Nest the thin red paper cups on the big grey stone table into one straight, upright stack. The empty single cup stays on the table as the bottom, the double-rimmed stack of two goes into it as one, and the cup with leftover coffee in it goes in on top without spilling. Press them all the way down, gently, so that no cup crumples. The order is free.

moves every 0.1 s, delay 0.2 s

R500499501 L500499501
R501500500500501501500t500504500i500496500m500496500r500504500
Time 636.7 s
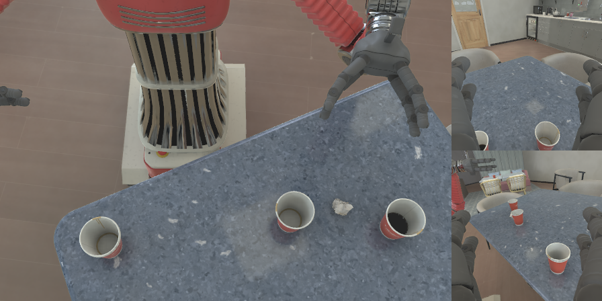C567 R409686332596507471471510405126t518426647i518574647m482574647r482426647e341733412 L566671334478507403403502522126t518574647i518426647m482426647r482574647e593743418

R503503498501502502500t500507500i500493500m500493500r500507500
R507508495502503503500t500510500i500490500m500490500r500510500
R511513492502505505500t500510500i500490500m500490500r500510500
R515518489503508508500t500508500i500490500m500490500r500510500
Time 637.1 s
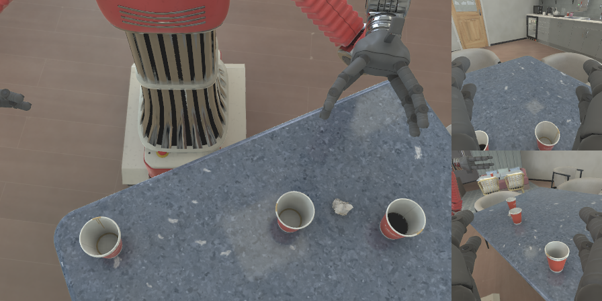C567 R411689330594511468467511406113t518435647i518564647m482564647r482436647e341732412 L566671334478507403403502522126t518574647i518426647m482426647r482574647e593743418

R518523486505511510500t500506500i500496500m500496500r500504500 L500498501
R520526484505512511500t500505500i500496500m500496500r500504500
R521527483505512512500t500499500i500494500m500494500r500506500
R521527484505511511500t500511502i500474500m500474500r500526500
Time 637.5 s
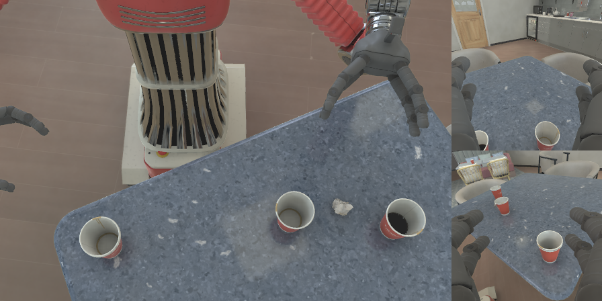C567 R419700323585527456451511413097t518444647i518557647m482557647r482443647e339729412 L566671334478507403403502522126t518574647i518426647m482426647r482574647e593743418

R521527484506512511500t500498500i500499500m500499500r500501500
R521527483506512511500t500501499
R522527483505511512500
R521527483505511511500t500500499i500505499m500505499r500495499
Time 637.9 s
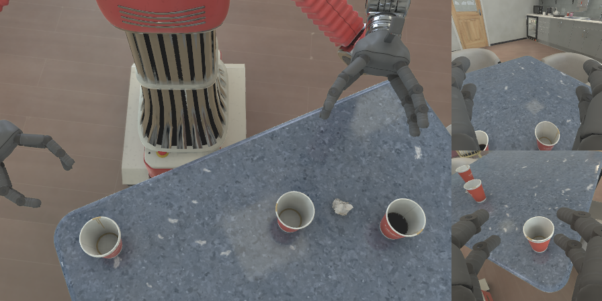C567 R427712316573542446437509423089t518445648i518550648m482550648r482450648e342727405 L566671334478507403403502522126t518574647i518426647m482426647r482574647e593743418

R521527483505512511500
R519523485504511510500
R517519487504509509500
R512514491503507507500
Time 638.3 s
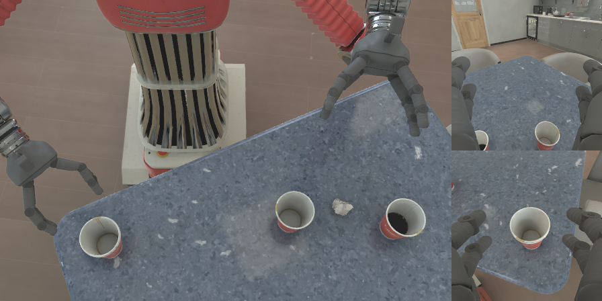C567 R436725308554558439424503435094t518445647i518555647m482555647r482445647e351729395 L566671334478507403403502522126t518574647i518426647m482426647r482574647e593743418

R508509494502505505500
R504504498
hold
hold
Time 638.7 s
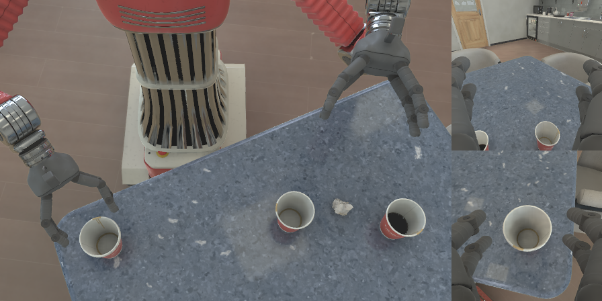C567 R439729305547563438420500440094t518445647i518555647m482555647r482445647e356729390 L566671334478507403403502522126t518574647i518426647m482426647r482574647e593743418

hold
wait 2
R500497501
hold
hold
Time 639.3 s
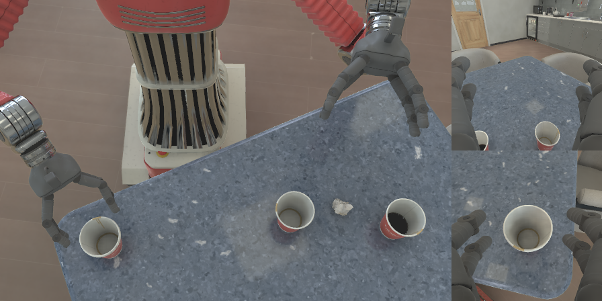C567 R439729306547563438420500440094t518445647i518555647m482555647r482445647e356730390 L566671334478507403403502522126t518574647i518426647m482426647r482574647e593743418

hold
R500502500
R501507498
R503516496
R505522494
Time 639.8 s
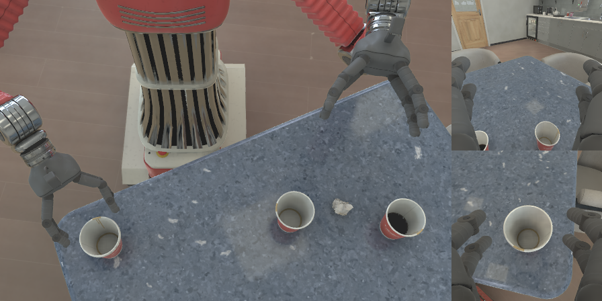C567 R439730305547563438420500440094t518445647i518555647m482555647r482445647e357730390 L566671334478507403403502522126t518574647i518426647m482426647r482574647e593743418

R505525493
R505524494t500503500i500499500m500499500r500501500
R504518496t500505500i500497500m500497500r500503500
R502511498t500507500i500494500m500494500r500506500
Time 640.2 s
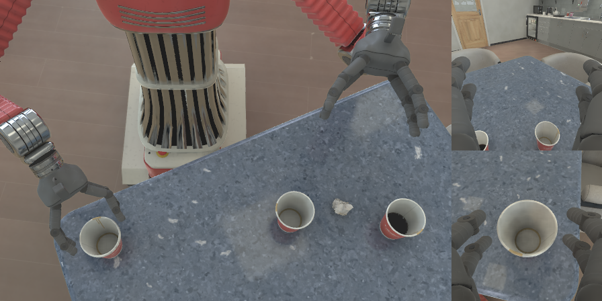C567 R441741302547563438420500440093t518445647i518555647m482555647r482445647e359735392 L566671334478507403403502522126t518574647i518426647m482426647r482574647e593743418

R500504499t500501500i500498500m500498500r500502500
R500500500t500501500i500495500m500495500r500505500
Rt500497500i500501500m500501500r500499500
Rt500499500i500499500m500499500r500501500
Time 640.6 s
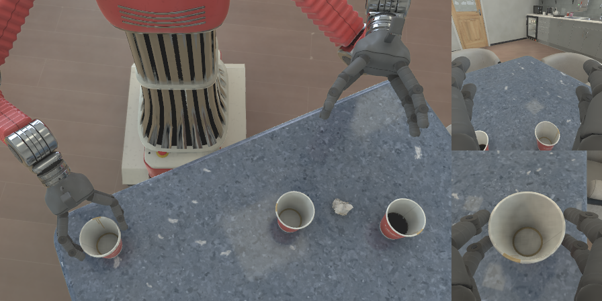C567 R442744301547563438420500440084t518450647i518550647m482550647r482450647e360736392 L566671334478507403403502522126t518574647i518426647m482426647r482574647e593743418

Rt500502500i500496500m500496500r500504500
Rt500505500
Rt500505500i500495500m500495500r500505500
Rt500504500i500495500m500495500r500505500
Rt500498500i500499500m500495500r500505500
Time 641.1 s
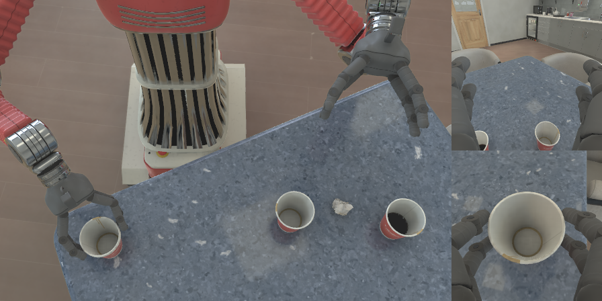C567 R442744301547563438420500440079t518452647i518547647m482546647r482454647e360736392 L566671334478507403403502522126t518574647i518426647m482426647r482574647e593743418

Rm500495500r500505500
Ri500501500m500495500r500505500
Rm500495500r500501500
Rt500503500i500498500m500498500r500502500
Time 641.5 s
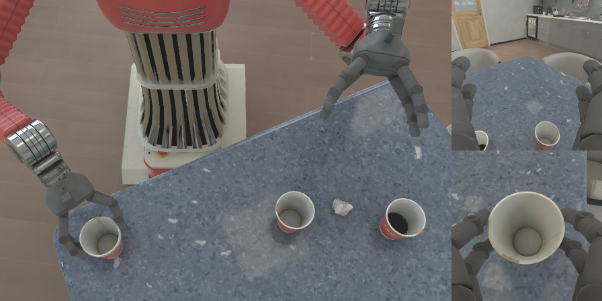C567 R442744301547563438420500440079t518451647i518546647m482541647r482458647e360736392 L566671334478507403403502522126t518574647i518426647m482426647r482574647e593743418

Rt500506500i500493500m500495500r500506500
hold
Rm500494499
hold
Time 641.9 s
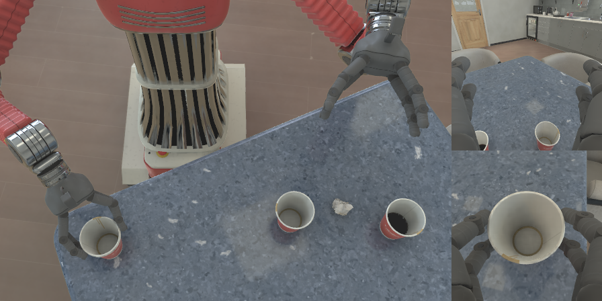C567 R442744301547563438420500440076t518453647i518545647m482540647r482460647e360736392 L566671334478507403403502522126t518574647i518426647m482426647r482574647e593743418

hold
R502495501r500505499
R504490501
R508481502
R513474503
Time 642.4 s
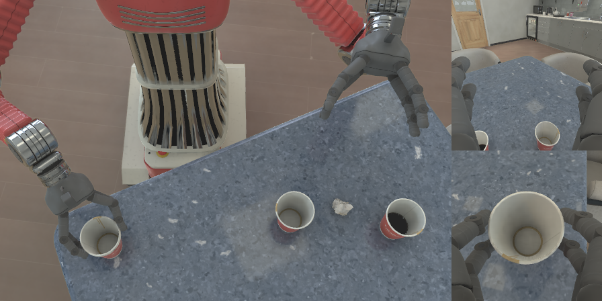C567 R443743301547563438420500440075t518453647i518545647m482539646r482460647e361736391 L566671334478507403403502522126t518574647i518426647m482426647r482574647e593743418

R521468504500499500500e512487481
R527463504500498500500
R534463506500497500500
R539467507500496500500
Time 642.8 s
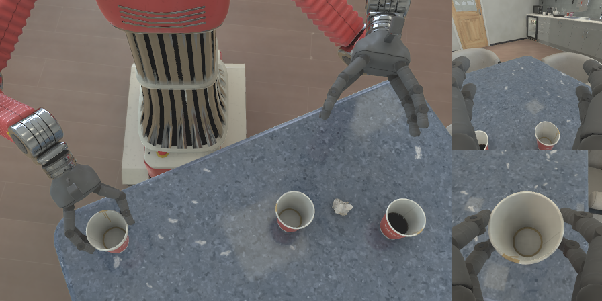C567 R453728303548563438421500439075t518454647i518544647m482539646r482460646e366731384 L566671334478507403403502522126t518574647i518426647m482426647r482574647e593743418

R543472507500495500500
R546476507500495500500
R547483507500495500500
R548487508500494500500e533490485
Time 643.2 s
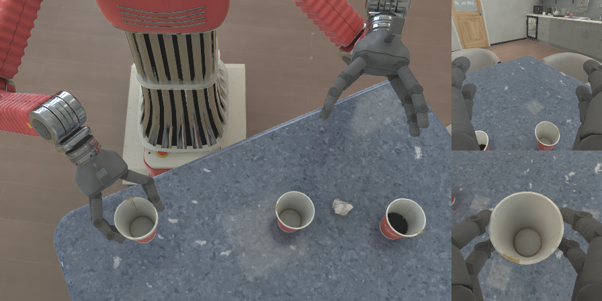C567 R469718305552563442425500434074t518454647i518544647m482539646r482460646e379726374 L566671334478507403403502522126t518574647i518426647m482426647r482574647e593743418

R549491508500493500500e532490487
R549494508499493500500
R549497508499493500500
R549497507500493499500
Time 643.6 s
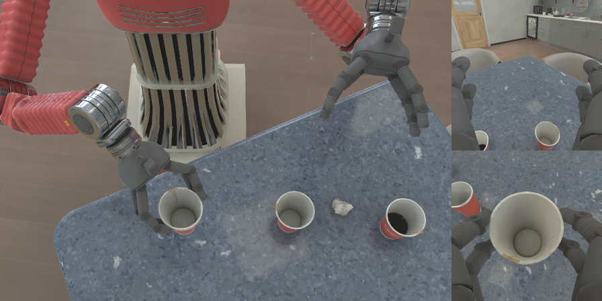C567 R493715308557563448433500426074t518454647i518544647m482539646r482461646e394722368 L566671334478507403403502522126t518574647i518426647m482426647r482574647e593743418

R550498508500493499500
R551498508500493500500e537491496
R551499508499493500500e536489497
R549500508499493500500
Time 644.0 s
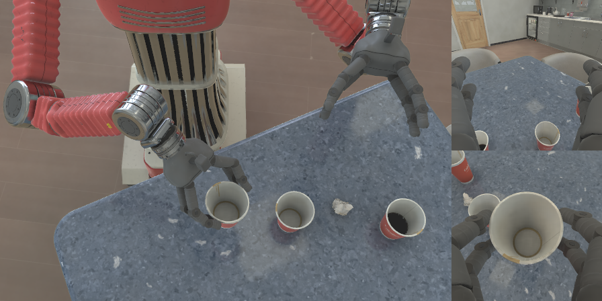C567 R513715311562563453440500420074t518454647i518544647m482538646r482461646e411719365 L566671334478507403403502522126t518574647i518426647m482426647r482574647e593743418

R549500508500493499500
R545501507500494499500
R537503506500495500500
R529504505499496500500
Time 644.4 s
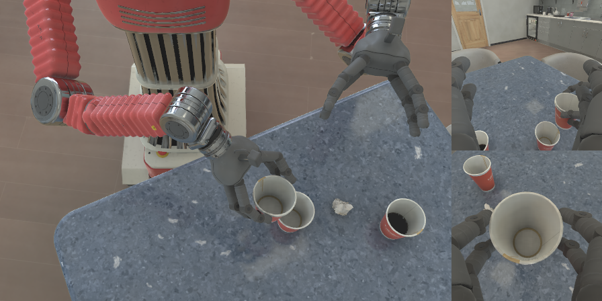C567 R534716314567563460448500414073t518454647i518544647m482538646r482461646e427715366 L566671334478507403403502522126t518574647i518426647m482426647r482574647e593743418

R519505504
R509505502500499500500
R503502501
hold
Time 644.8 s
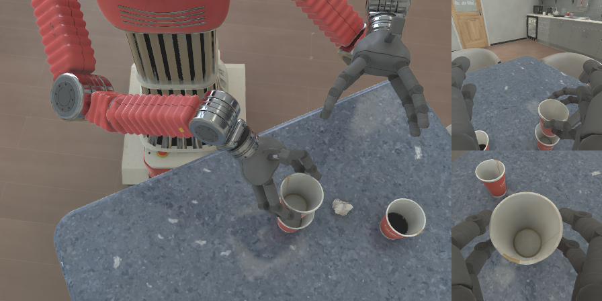C567 R543718315568563462452500413073t518454647i518543647m482538646r482461646e434714367 L566671334478507403403502522126t518574647i518426647m482426647r482574647e593743418

hold
hold
R500501500
R500504501
R500510501
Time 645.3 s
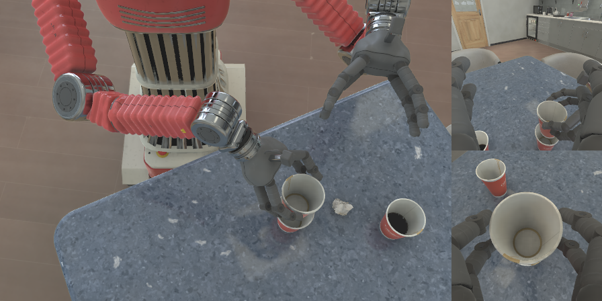C567 R543719315568563462452500412073t518454647i518543647m482538646r482461646e434714368 L566671334478507403403502522126t518574647i518426647m482426647r482574647e593743418

R500515500e496507501
R500521500
R500523501
R499522501
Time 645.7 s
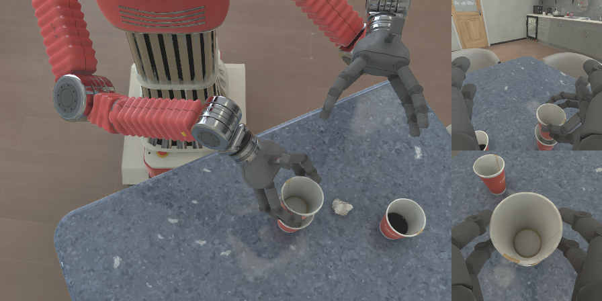C567 R543724315568563462452500412073t518454647i518543647m482538646r482461646e433717368 L566671334478507403403502522126t518574647i518426647m482426647r482574647e593743418

R500518501
R500513500
R500507500t500501500i500498500m500497500r500503500
Ri500499500m500499500r500501500
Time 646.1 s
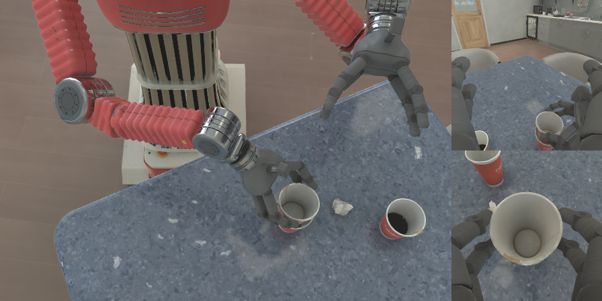C567 R543734315568563462452500412073t518454647i518543647m482538646r482461646e432722370 L566671334478507403403502522126t518574647i518426647m482426647r482574647e593743418

Rt500499500i500501500m500501500r500499500
R500498501
Rt500499500i500501500m500501500r500499500
Rt500499500i500501500m500501500r500499500
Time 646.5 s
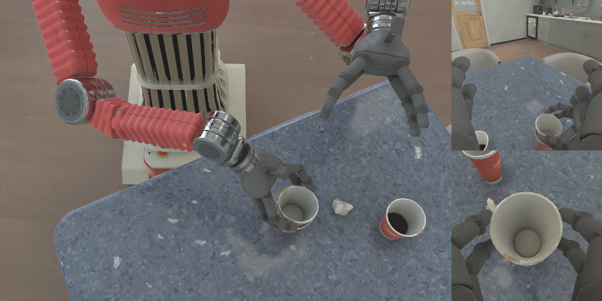C567 R543735315568563462452500412075t518453647i518545647m482539646r482459646e432723370 L566671334478507403403502522126t518574647i518426647m482426647r482574647e593743418

Rt500497500i500503500m500503500r500497500
Rt500493500i500507500m500510500r500490500
Rt500490500i500510500m500515500r500486500
Rt500494500i500507500m500512500r500490500
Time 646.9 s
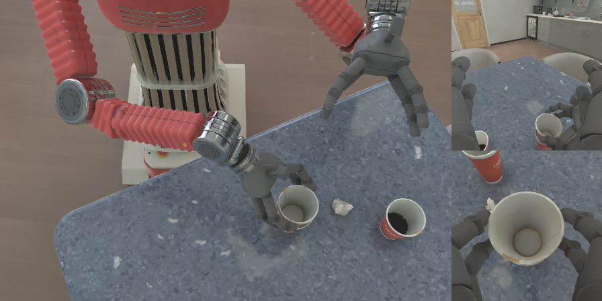C567 R543735315568563462452500412082t518450647i518548647m482543646r482456646e432723370 L566671334478507403403502522126t518574647i518426647m482426647r482574647e593743418

Rt500498500m500506500
Rt500502500
hold
hold
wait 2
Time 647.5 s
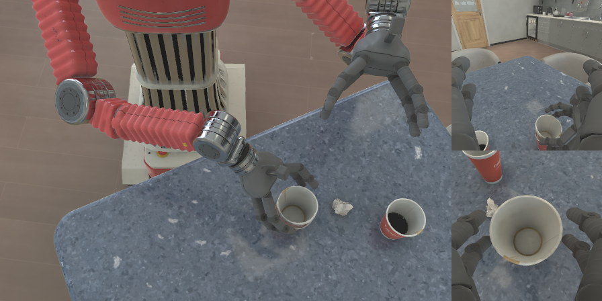C567 R543735315568563462452500412093t518445647i518554647m482554647r482446646e432723370 L566671334478507403403502522126t518574647i518426647m482426647r482574647e593743418

R500495501
R500489501
R500480501
R501474501t500502500i500499500m500498500r500502500
R503475499t500506500i500495500m500494500r500506500
R506479497t500509500i500492500m500491500r500509500e506483496
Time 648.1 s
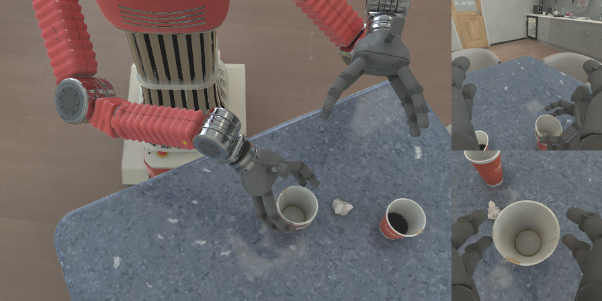C567 R543729315568563462452500412093t518445647i518554647m482554647r482446646e433719369 L566671334478507403403502522126t518574647i518426647m482426647r482574647e593743418

R507486497t500510500i500490500m500489500r500511500e507486498
R507492498t500508500i500489500m500489500r500511500
R504496499t500505500i500488500m500489500r500511500
Rt500504500i500488500m500489500r500512500
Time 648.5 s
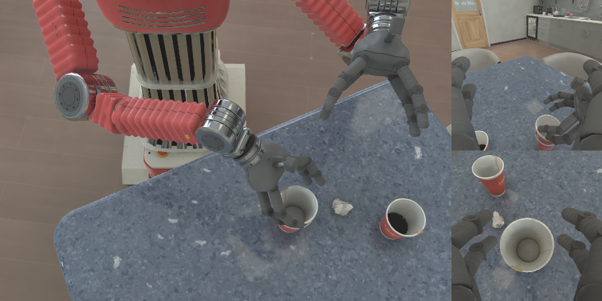C567 R546722314568563463452500412074t518456647i518546647m482544646r482456646e436714368 L566671334478507403403502522126t518574647i518426647m482426647r482574647e593743418

Rt500505500i500489500m500490500r500510500
Rt500508500i500495500m500495500r500505500
Rt500510500i500495500m500496500r500503500
Rt500503499i500495499m500495499r500505499
